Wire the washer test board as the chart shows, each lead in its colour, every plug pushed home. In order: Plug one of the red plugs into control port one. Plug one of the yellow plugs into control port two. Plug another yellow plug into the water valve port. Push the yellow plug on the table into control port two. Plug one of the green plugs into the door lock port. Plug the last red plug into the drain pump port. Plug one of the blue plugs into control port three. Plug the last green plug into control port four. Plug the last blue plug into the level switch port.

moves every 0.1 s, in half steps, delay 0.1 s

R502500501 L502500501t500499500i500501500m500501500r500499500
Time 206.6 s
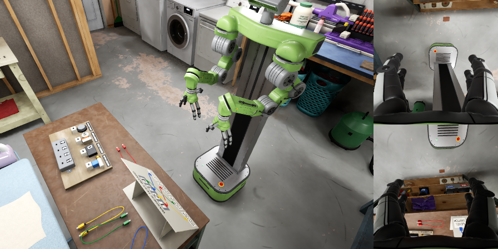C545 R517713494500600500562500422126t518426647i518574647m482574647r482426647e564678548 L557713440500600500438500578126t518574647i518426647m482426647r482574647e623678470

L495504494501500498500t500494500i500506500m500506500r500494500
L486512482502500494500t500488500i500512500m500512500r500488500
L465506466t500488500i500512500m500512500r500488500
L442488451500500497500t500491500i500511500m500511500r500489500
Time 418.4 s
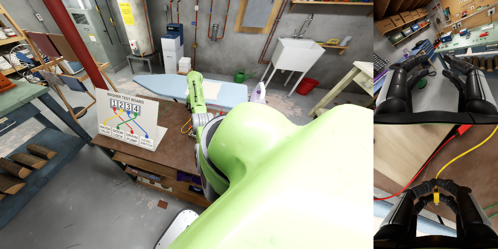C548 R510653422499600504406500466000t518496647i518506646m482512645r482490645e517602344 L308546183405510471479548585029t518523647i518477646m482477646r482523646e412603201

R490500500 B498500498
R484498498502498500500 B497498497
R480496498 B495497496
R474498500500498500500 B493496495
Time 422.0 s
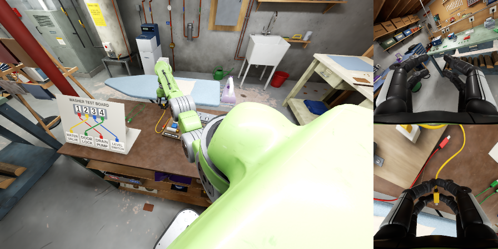C549 R461640416484598492405482474000t518496647i518506646m482512645r482490645e497587349 L307551184405510471479548585029t518523647i518477646m482477646r482523646e411607202

R546442452462544532500e560484498
R552452458462544532500e564502498
R556460466460544532500
R560466470460544532500e566500490
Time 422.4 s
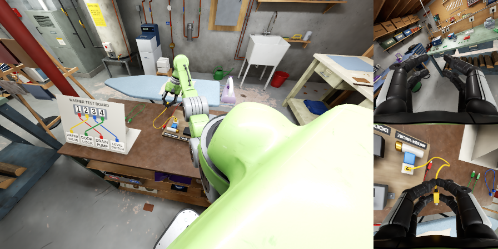C549 R470629408456587477410458513000t517496647i518506646m482512645r482490645e510585347 L307551184405510471479548585029t518523647i518477646m482477646r482523646e411607202

R564474472460544532500e566522486
R564480476462542532500e564528484
R566484480462544534500e562528480
R568490484462544534500e560540476 Le502500502
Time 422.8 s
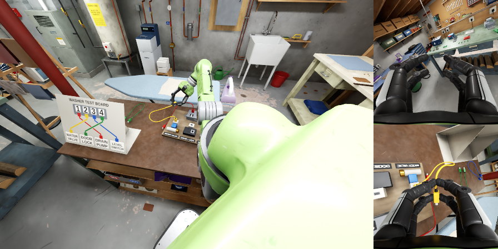C549 R483624403429566475433449553000t517496647i518506646m482512645r482490645e524591342 L307550184405510471479548585029t518523647i518477646m482477646r482523646e410607202

R570496488462544532500
R570502492462544532500
R570508496464544534500
R572514498464544532500
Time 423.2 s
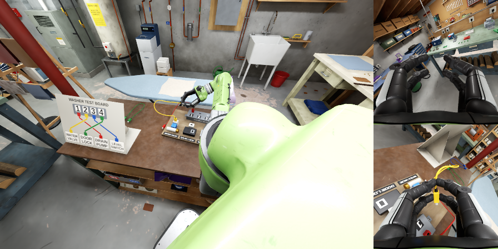C549 R497623402410541488468456584000t517496647i518506646m482512645r482490645e535598335 L307550184405510471479548585029t518523647i518477646m482477646r482523646e410607202

R574522504464542532500m500460472
R574528512466542532500
R572540522466544532500
R568552532466544530500
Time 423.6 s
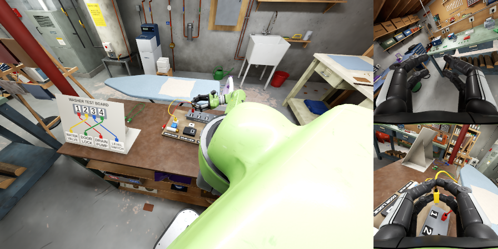C549 R513629406402518511507477597000t517496647i518506646m482512645r482490645e544605330 L307550185405510471479548585029t518523647i518477646m482477646r482523646e410607203

R556560536468540526500
R542564538474532522500
R524556526484522514500
R510542510494512506500t502532477
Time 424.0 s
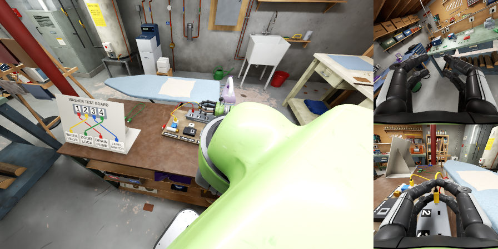C549 R523643414405505532532501595000t517497647i518506646m482512645r482490645e548611331 L307550185405510471479548585029t518523647i518477646m482477646r482523646e410607203

R502522502498506500500
R500506498
hold
Re494544488
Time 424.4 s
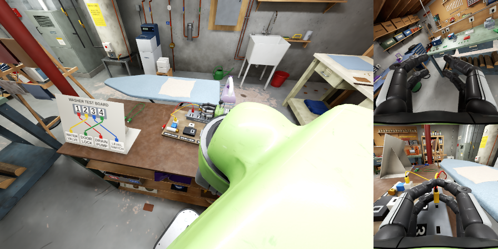C549 R523645414406506533533501594000t518497646i518506646m482512645r482490645e548612330 L307550184405510471479548585029t518523647i518477646m482477646r482523646e410607203

Re494542490
Re494544490
Re494544490
R500496498
Re494544490
Re494544490
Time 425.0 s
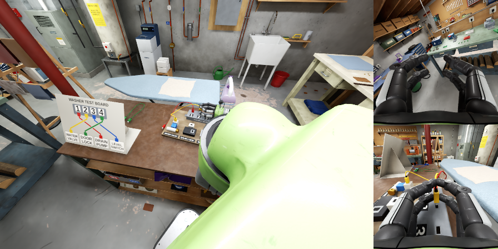C549 R523645414406506533533501594000t518497646i518506646m482512645r482490645e548612330 L307550185405510471479548585029t518523647i518477646m482477646r482523646e410607203

Re494544490
Re494544490
R500498498
hold
R500500498
R500506498498498502500
R500508498e500510504
R500506500
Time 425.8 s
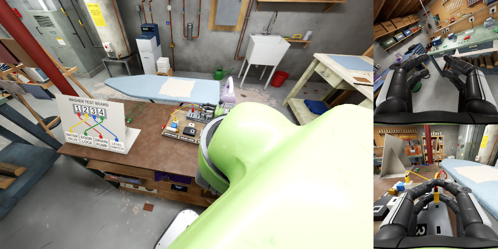C549 R523646415406506532532502595000t518497646i518506646m482512645r482490645e549613331 L307550185405510471479548585029t518523647i518477646m482477646r482523646e410607203

R500506498
R502506498
R502510496
R502512496
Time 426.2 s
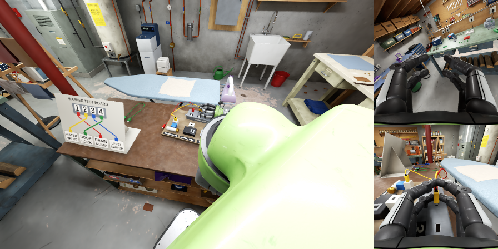C549 R523647414406505532532502595000t518497646i518506646m482512645r482490645e549613331 L307549184405510471479548585029t518523647i518477646m482477646r482523646e410606203

R504516496
R504522496
R504526496498500498500
R502530496
